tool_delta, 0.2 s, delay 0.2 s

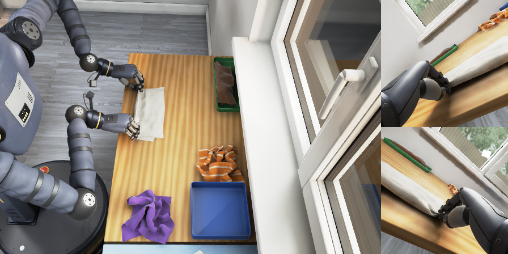R -152 1063 755, 49 87 4, 87 -49 1, 0, tips 14 37 125, 22 49 125, 4 49 125, -12 47 122, -27 49 109. L -153 1064 970, 50 87 -3, -87 50 -2, 0, tips 15 -38 125, 21 -51 126, 5 -47 125, -12 -47 122, -27 -49 110. Base. Camera 1846, 4 80 59, 100 -5 0

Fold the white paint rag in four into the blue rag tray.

R500503502501500500503t502498499i500511501m500510500r500510500l499512500 L500498501499500500501t500501499i499495499m499490500r500487500l500491499 B500500500
